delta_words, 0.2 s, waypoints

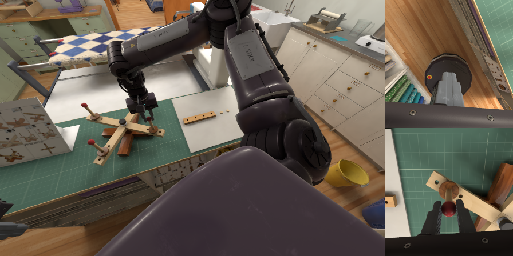R -201 458 385, -1 100 0, -92 -1 -40, 22. L -419 394 -19, 0 100 0, 27 0 96, 0. Base. Head -44 54. Camera 657, 0 81 58, 100 0 0

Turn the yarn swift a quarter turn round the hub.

R right 6 down 1 away 27 tipaway 0 close 22 L right 0 B500500500
